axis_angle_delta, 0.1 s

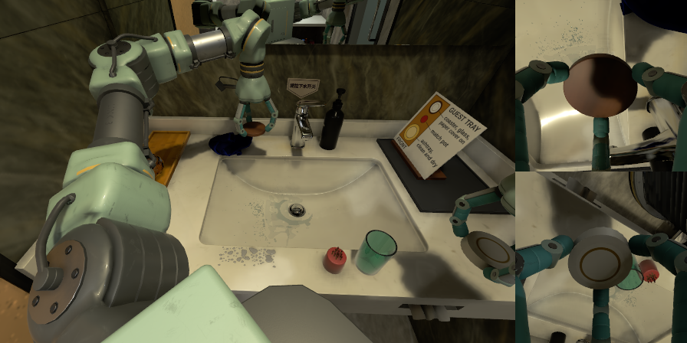R 447 -39 187, 0 0 -100, -72 69 0, 59, tips 0 -38 146, 32 18 146, -32 19 146. L 468 511 143, 0 -1 -100, 38 93 -1, 66, tips 0 40 146, 36 -21 146, -36 -21 146. Base. Head 48 42. Camera 82 64 495, 50 55 -67, 74 -67 0

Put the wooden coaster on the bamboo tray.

right position: -1.0 4.5 -1.1; rotation: -0.04 0.03 1.00 2.0; gripper: 4.4; thumb: 0.0 0.4 -0.1; index: -0.5 -0.3 -0.1; middle: 0.6 -0.2 -0.1
left position: -1.3 7.1 -1.3; rotation: 0.10 0.01 1.00 6.5; gripper: 5.1; thumb: 0.0 -0.6 -0.1; index: -0.8 0.5 -0.2; middle: 0.8 0.5 -0.2
base: 0.0 0.0 0.0
